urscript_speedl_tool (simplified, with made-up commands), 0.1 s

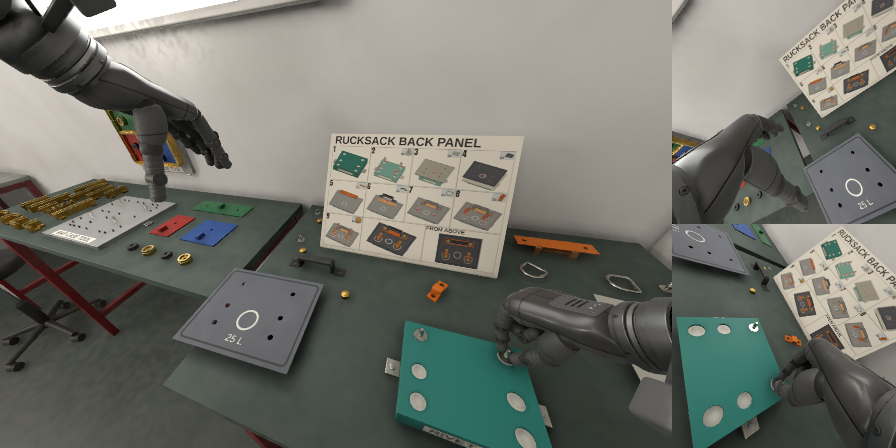R 229 346 161, -4 100 2, -38 -4 93, 0, tips 15 38 125, 16 57 126, 7 44 70, -10 40 63, -21 39 57. L -213 112 309, 0 100 0, -31 0 -95, 96, tips 15 12 123, 21 -106 124, 4 -106 125, -13 -107 122, -28 -104 102. Base. Head 18 23. Camera 1251, -4 57 82, 100 6 0

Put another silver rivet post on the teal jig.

right: speedl(in_tool([0.002, 0.001, 0.014, 0.00, 0.00, 0.00]), a=5)
right: rq_move(254)
right: set_thumb([0.000, 0.000, 0.000])
right: set_index([0.000, 0.000, 0.000])
right: set_middle([0.000, 0.000, 0.000])
right: set_ring([0.000, 0.000, 0.000])
right: set_little([0.000, 0.000, 0.000])
left: speedl(in_tool([0.000, 0.000, 0.000, 0.00, 0.00, 0.00]), a=5)
left: rq_move(0)
left: set_thumb([0.000, 0.000, 0.000])
left: set_index([0.000, 0.000, 0.000])
left: set_middle([0.000, 0.000, 0.000])
left: set_ring([0.000, 0.000, 0.000])
left: set_little([0.000, 0.000, 0.000])
set_base([0.000, 0.000, 0.00])
set_head([0.00, 0.00])
